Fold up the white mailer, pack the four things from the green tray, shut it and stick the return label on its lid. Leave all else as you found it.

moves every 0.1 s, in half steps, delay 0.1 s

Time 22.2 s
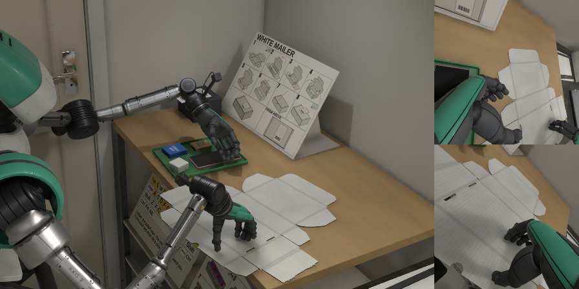C529 R511753576497600496568505573069t515505625i521589625m504590625r488591622l472592608e450745503 L509732660512529405426438472068t515495624i521411625m504412625r487411621l472409609e405719673

R491510495515500471500
R489506494519500466500i500501500m499500500
R491504493519500466500
R491504493518500464500
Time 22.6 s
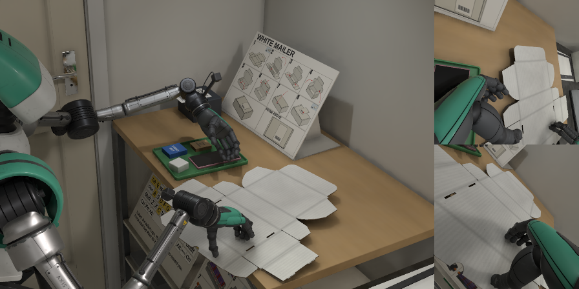C529 R511754575520598509567480572071t515504624i521590625m504590625r488591622l472592608e438750495 L509732660512529405426438472068t515495624i521411625m504412625r487411621l472409609e405719673

R491504493520500464500
R489506494520500464500
R491506495519500466500 L503500495
R495504497511500480500 L520502476
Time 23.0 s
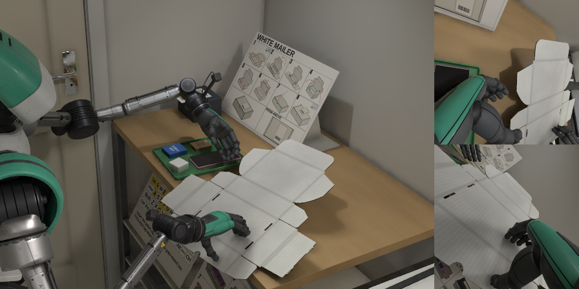C529 R510754575543587522558454567072t515503624i521590625m504590625r488591622l472592608e423754488 L510732660512529405426438472068t515495624i521411625m504412625r487411621l472409609e405719673

L539502455500502500500
L548502445
R500504500 L542502450m500499500
R502506502497500505500t499501500 L524502472
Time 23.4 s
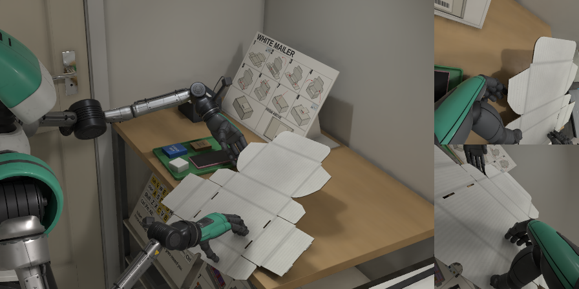C529 R510754575546586523557452566072t515503624i521590625m504590625r488591622l472592608e422754488 L519732649511529405426438473068t515495624i521411625m504412625r487411621l472409609e413715665

R505508505492500512500
R507508507485500521500
R508508509479502530500t499502500
R510510509476502537500
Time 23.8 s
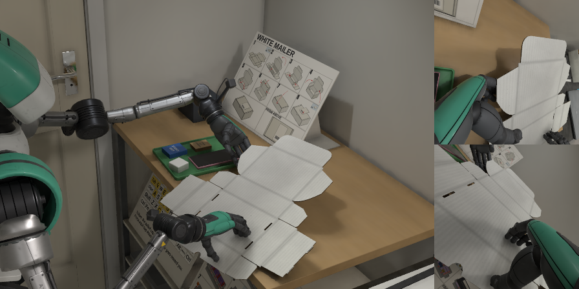C529 R510754575536592516562464569072t515502624i520590625m503590625r488591622l472592608e428753490 L519731648511529405426439472068t515495624i521411625m504411625r487411621l472409609e414714665

R509512507476502539500i501500500m501501500 Li500501500
R509514507476500539500
R507518505476500539500t500503501m501501501
R507520505478500540500
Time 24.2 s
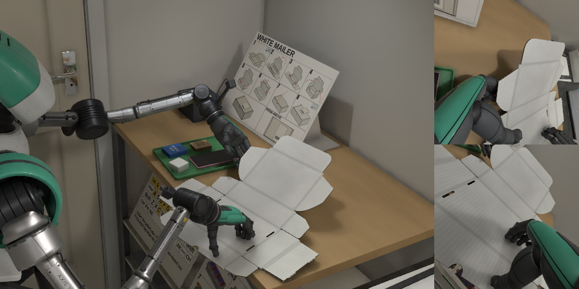C529 R511754576511599500569492572072t514502624i520590625m504590625r488591622l472592608e443748498 L519732648511529405426438472069t515495624i520409625m504411625r487411621l472409609e414715664

R502524500482496538500t501500501i501503501m500503501r500503500l500502499 L502500500i501504500
R491534483497486517500t501493500i501509501m500510501r500508500l500507497
R480552465508478497500t501496500i501506501m500506501r500503500l500503499 Li501505500
R475570460511484492500t500493499i502510499m500510500r500506500l500504498
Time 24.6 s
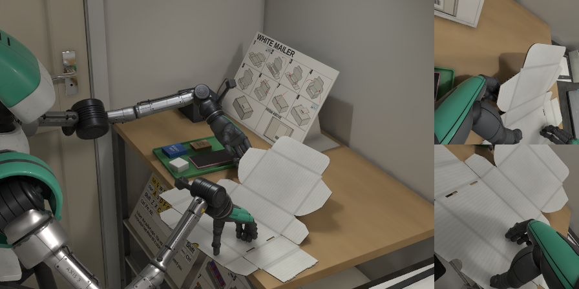C529 R511754573501600499563500578085t515499625i521599626m504599624r488596622l472597606e447746499 L519732648511529405426438472069t515495624i521410625m504411625r487411621l472409609e414714664

R476578466508494497500t500489498i502508498m500511501r500509500l500506497 Li501505501
R482574477t499479494i502513495m500513500r500514497l500512493
R492562489492500512500t500480492i501515493m500512497r500517493l499516490
Rt500484491i501518488m500513492r500517490l499516488
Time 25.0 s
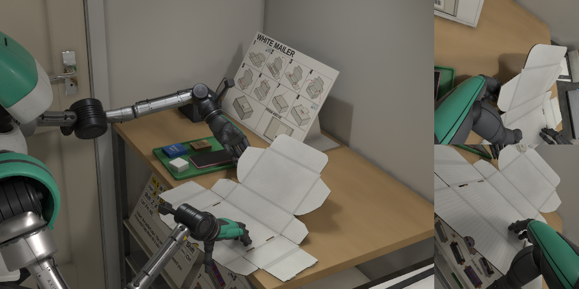C529 R507758568510599509560487579096t515481620i522618619m505621618r488612618l472608600e436750491 L519731648512529405426439472068t515495624i521412626m504411625r487411621l472409609e414714664

Rt499489493i500514488m500510492r500514491
Rt497495496r500511492l500506494
Rt500498498i499501496m499496501r500505495
Ri499498500m499493504r500501498
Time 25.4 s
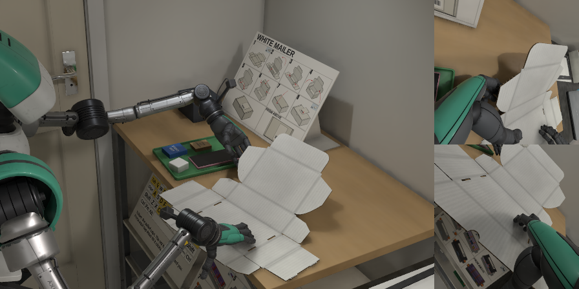C529 R508761569507599508561489579096t514471613i522632606m504636607r488629607l472617592e436750491 L520732649512529405426438472068t515495624i521412626m504411625r487411621l472409609e414715665

Ri499495503m500489507
Ri499494505m500486509r500497502
Ri499492506m500484510r500496503 L499504494500502498500i500502500
Ri499491507m500482511r500496504 L491504483503502493500
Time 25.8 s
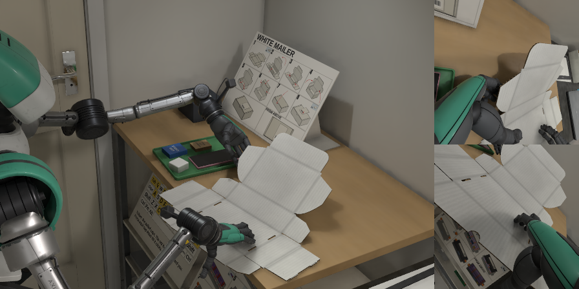C529 R508761569507599508561490579096t515471613i521630607m504635607r487629606l472617593e437750492 L519731648511529405426439472068t515495624i521412626m504411625r487411621l472409609e414714665

Ri499490507m501482510 L483504470506502489500
Ri500490507m501479510r500496503 L476506455508502487500i500503500
Ri500489507m501478510r500496503 L471508448510504484500e455544524
Ri500489506m501476510 L466508445510506484500i500504500
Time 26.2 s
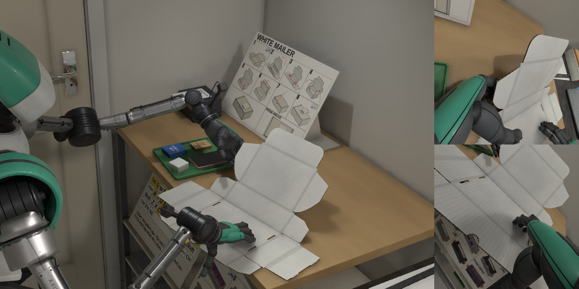C529 R508760570508599508561489579096t515471613i521626611m504631610r487625610l472617593e437750492 L514732640513534407420449470069t515495624i521411625m504411625r487411621l472409609e405725669

Ri499489506m501476510r500497502 L465510447511506484500
R495532495m500475509 L463510449513508484500
Ri499491505m500475509 L461514452513510484500
Rm500475508r501500500 L460520456515512481500i500505500
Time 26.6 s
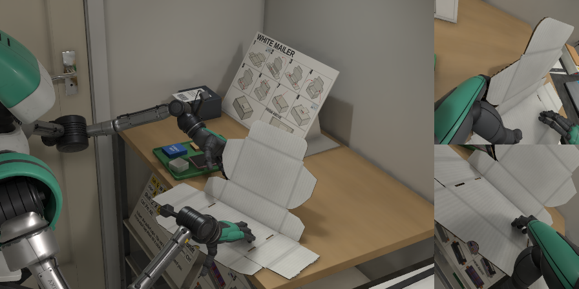C529 R508760570508599509560488579096t515471613i521622614m504627613r487622612l472617593e437750492 L507734631514541410414461469069t515495624i521410625m504411625r487411621l472409609e398730671

Rm500475508r500501499 L461524460517512479500
Rm500474508 L461526464516512477500
L462532466516512475500i499506500
Rm500474508 L464538468516510475500
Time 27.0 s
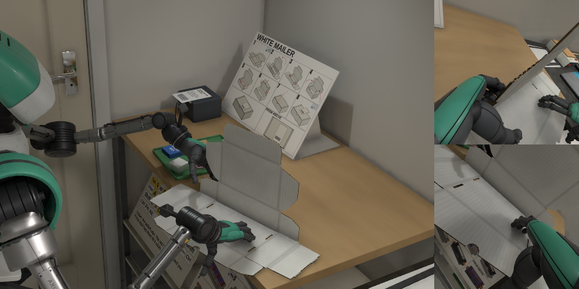C529 R508760570508599509560488579096t515471613i521621614m504626613r487623611l472617592e437750492 L497739622516550415405483473069t515495624i522411625m504411625r487411621l472409609e386738674

Ri500495503m500473508 L469538473515508479500
L478536479512506488500i499504501m499502501
Rm500472508 L487530486509504494500
Ri500496502 Li500498500m499504500r499503501
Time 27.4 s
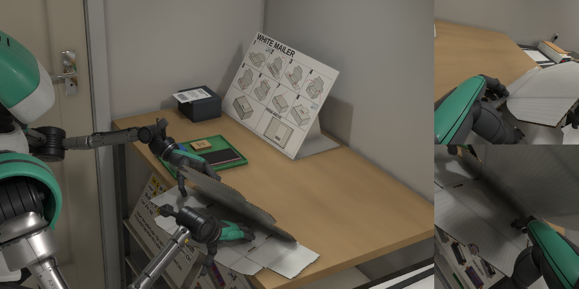C529 R508760570508599509560488579096t515471613i521621615m504625614r487623611l472617592e437750492 L491744618519556419403498475067t515495624i520416626m504409626r489408621l472409609e380741674

Rm500471507 L506510501499500506500i500496500r498504501
L513500508498500511500m499504500r498505501
Rm500470507 L520488521497498517500m499504500r498506501
Ri500497501 L526478536495496521500
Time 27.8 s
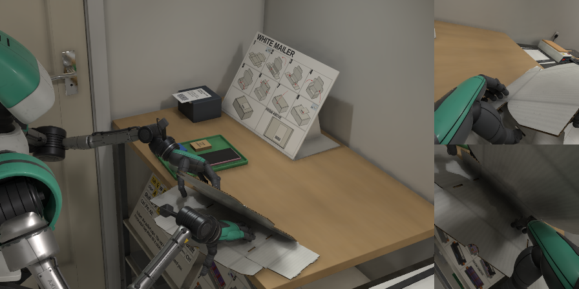C529 R508760570508599509560488579096t515471613i521620615m504625614r487623611l472617592e437750492 L492743619518556419403495475068t515495624i521412626m504411625r488410622l472409609e381740674

Ri499498501 L528474548497494521500
Rm500470507 L527478554501494518500r500499500
R495530493t500503502i500495504m500485507r500495504l500494505 L510480557504496513500i501500500m501499500
R495514493t500507505i500490507m500485509r500490508l500489509 L481478556509500507500m501498500r501498499
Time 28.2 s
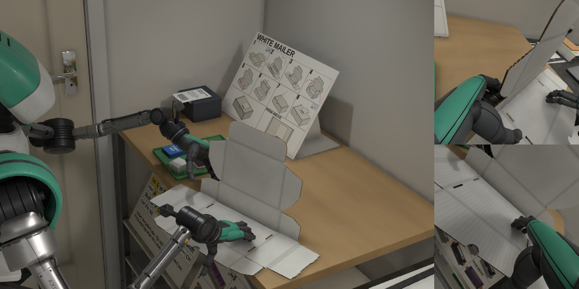C529 R508759570508599509560488579096t515471613i521620615m504625614r487623611l472617592e437750492 L497737630513557419406481472067t515495624i521411626m503414625r487413622l472409609e388735675

R495498495t500509506i500488508m500486509r500489508l500489508 L463476557514502502500
R495486497t500508505i500485509m500483509r500487507l500490506e527490516 L457474558516502499500e462470537
R503482506494500511500t500506503i500484507m500483507r500486504l500490506 L453476524523502492500t500498501i500499500r500501500l500502501
R514484520503500516500t500506503i500485504m500484505r500487502l500494503 L448478466537500482500t500493501i499502500m500502500
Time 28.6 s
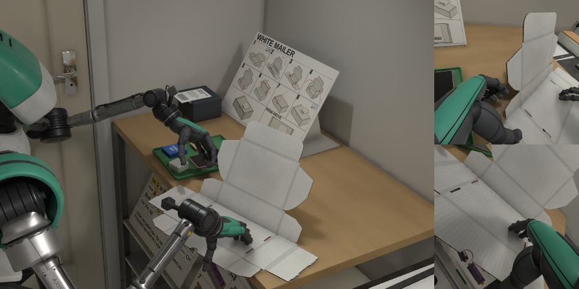C529 R508756569504600506561493579096t515481620i521610622m504614622r487609621l472602603e440749493 L489732642512566426406483470068t515495624i521411626m504412625r488412621l472409609e382729682

R523486531507500517500t500506503i500489502m500487502r500489500l500497502 L451490423546498474500t500498500i500501500
R526486534511502516500t500507503i500491500m500490500r500488500l500499501 L459506412549494467500t500497500i500501500m500501500r500501500
R526486536513502516500t500498499m500488500r500495500 L469524412549492463500t500489499i500506500m500504499
R524486536513502514500i500496500m500489500r500494500l501495502 L476532415546490460500t500502500i500502500m500500499
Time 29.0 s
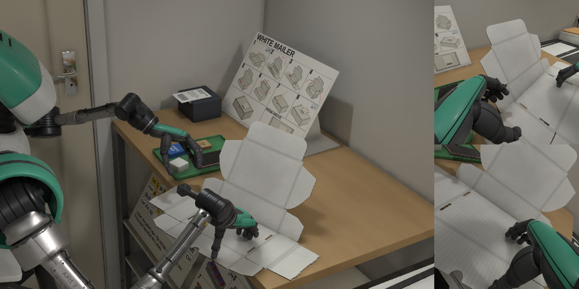C529 R513752576492599512562496578092t515488623i521594625m504597625r487593621l472597606e447747501 L480731627530583453407515466062t515490625i521412626m504414625r488413621l472411609e375728685

R526488536511502514500i500495500m500494500l500495502 L481536410544488460500m500499500
R526490536513502514500t500504501i500497500m499500500l500495502 L490536402543488464500
R526494534513502514500t500519505i500492500m500498500 L499532399535488470500
R526502534513502514500t500504502i500499500m500498500 L509526397529488477500e560546413
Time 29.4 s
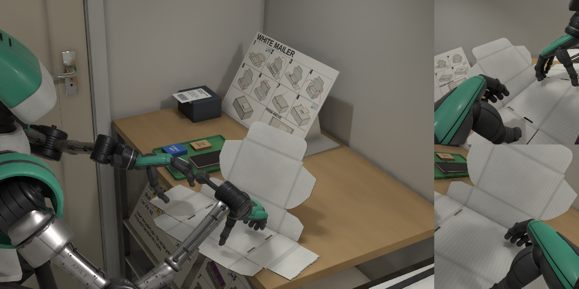C529 R518749585481596521563496577088t515487622i521589625m504590625r487589621l473590609e453744510 L478738609556581483419550469063t515492625i521414626m504413625r488413621l472411609e379740675

R523516529510502511500t500504501 L515520398521488482500e568532407
R513534518507502507500t500505500 L520516401518488487500e567524404
R503540508t500513500 L518514412514488489500e556514411
R500534502t500508501i500497500m500498500 L513510431511492492500
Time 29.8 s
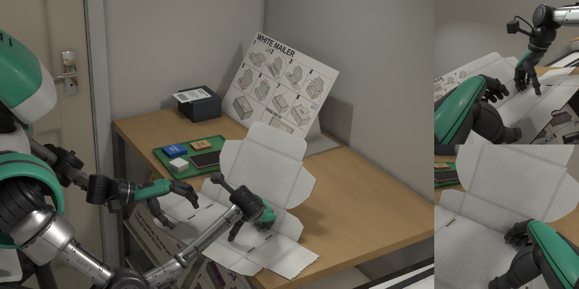C529 R522753590474593527565496576075t515497625i521588625m504588625r488588621l472590609e456743517 L483741588566575501429564470064t515493625i521414626m504413625r488413621l472411609e393749655

R498536500t500522501i500488500m500494500 L509508458507496495500
Rt501539498i499480499m500490499
R498536502t501538497 L506506501
Rt500530497i500496499m500498500
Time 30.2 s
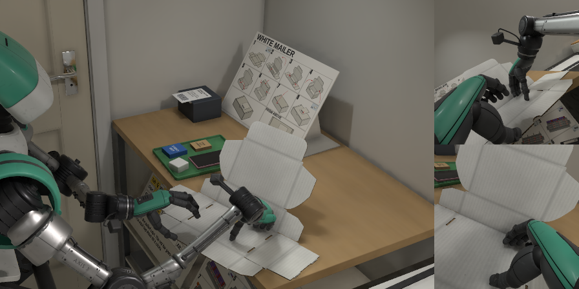C529 R522753590475593527564495576036t518523625i520570625m504579624r489590620l472590609e455743517 L484742580569572507432568471064t515493625i521414626m504413625r488413621l472411609e398749645

Rt498506498i500507501m500503501
Rt498486502i501506501m500498502r499491502l500494501
Rt498480502i500509501m500504502r498493502l500495500
Rt498474501i500511500m499511502r498497502l500501500 L505506503
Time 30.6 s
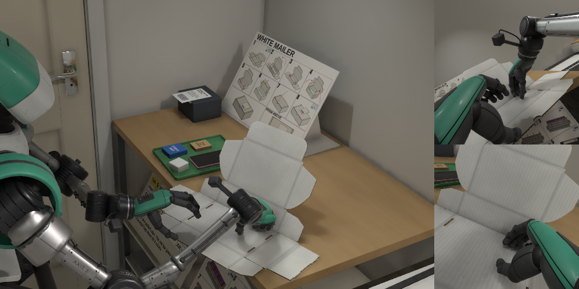C529 R523753591477593529565492576033t517528623i521576626m504575625r490586621l473585610e454744516 L484742580569572506432567471064t515493625i521414626m504413625r488413621l472411609e398749645

Rt497470500i500511500m499517501r497500502l500503500
Rt497470499m499515500
R502504500500500500500t496473499i500503500m500507500r497502502l500502499
Rt494477498m500498500r497503502
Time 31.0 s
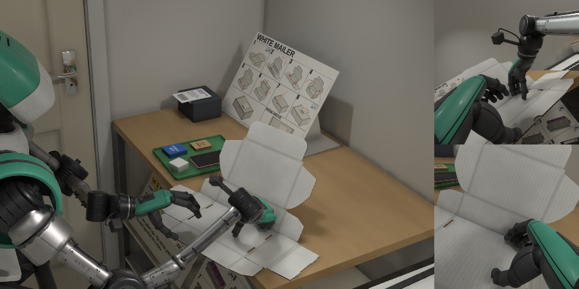C529 R523753591477593529565493576073t518502624i521587626m503593625r488585622l473588610e455743517 L484742581569572506432567471064t515493625i521414626m504413625r488413621l472411609e398749645

Rm500495500
Rt495495499r500502500
Rt497501500r500503499
Rt498505500
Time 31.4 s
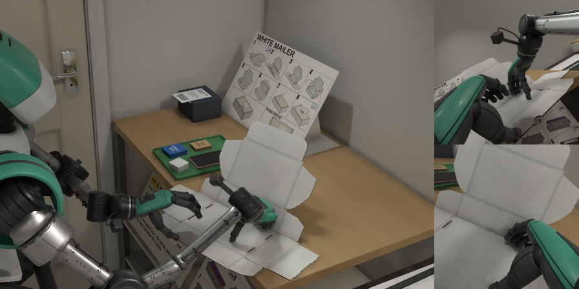C529 R523753591477593529565492576081t514491623i521587626m504588625r487588623l473587610e455743516 L484742580569572506432567471064t515493625i521414626m504413625r488413621l472411609e398749645

R495518497499500504500t499508500 L500500500
R493530495497498507500t499510501 L498498500
R493534497497498507500t499512501r500498500 L498498500
Rt499512501
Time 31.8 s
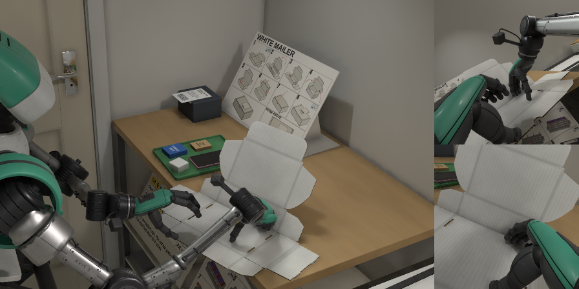C529 R523753590475593528565495576077t515496623i521587626m504588625r488593621l473587610e455743516 L484741580569572506432567471064t515493625i521414626m504413625r488413621l472411609e399749645

Rr499493501
Rt498510500r499492501
Rr499491501
Rt497510500m501500500r499490501
Rt496510500r499489501
Rt496511500r499488501
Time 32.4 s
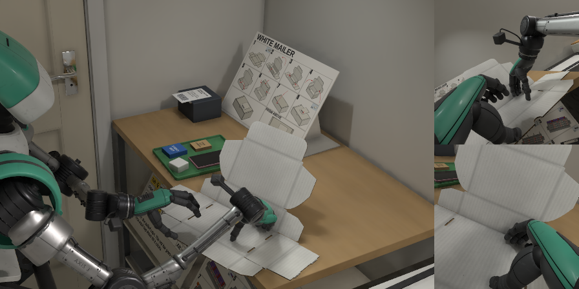C529 R522753590475593527564495576072t516500624i521587626m504588625r488593621l473587610e455743517 L484741580569572506432567471064t515493625i521414626m504413625r488413621l472411609e398749645

Rr499487502 L503504504
Rt496512500r499487502
Rt496512500r499486501
R494534501t495511500
Rt495512500r499486501 L504508497500498500500
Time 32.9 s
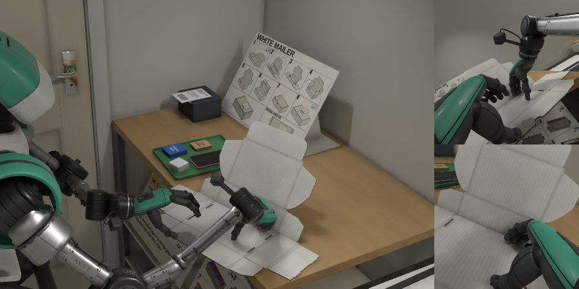C529 R523753590475593528565494576070t516503624i521587626m505588625r488591621l473587610e455743516 L484741581569572506432567471064t515493625i521414626m504413625r488413621l472411609e398749645

Rr499485501 L502520486505492493500
Rt495513500 L501522482507492491500
Rr500485500
Rt495513500r500484500
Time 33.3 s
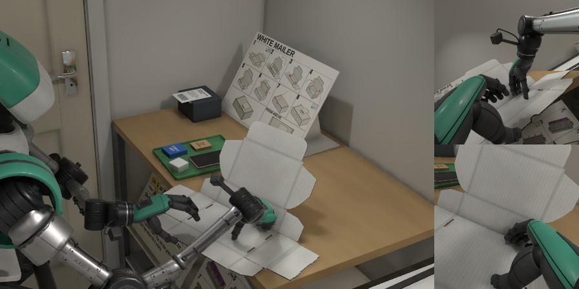C529 R523753590476593528564494576068t515504624i521587626m505588625r487591622l473587610e455743516 L484744578572569511436571471064t515493625i521414626m504413625r488413621l472411609e399750642

L504504501500498500500
Rr499485500 L504504501
hold
R504506501500500500500
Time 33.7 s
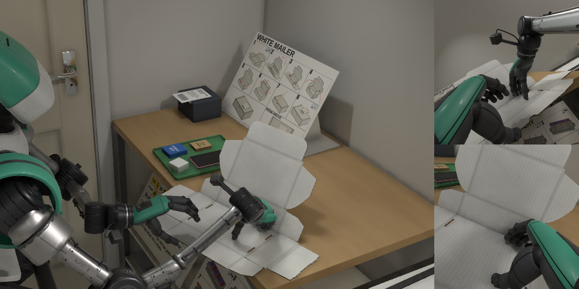C529 R522753590475593528564494576067t515506624i521587626m505588625r488589622l473588610e455743516 L484743578572569512437571470064t515493625i521414626m504413625r488413621l472411609e399750641

hold
Rt499504500
Rt503493501r500497500
Rt504490501r500499500
